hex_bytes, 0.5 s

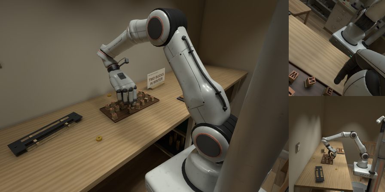R -95 404 690, 0 100 0, 67 0 -75, 20, tips 21 37 177, 21 96 178, 9 62 105, -14 57 94, -30 55 84. Base. Camera 1264, -1 46 89, 100 2 0

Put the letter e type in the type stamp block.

82480290B800800800F868038487FB80E78C7F78008008008018007F3800800800800800800
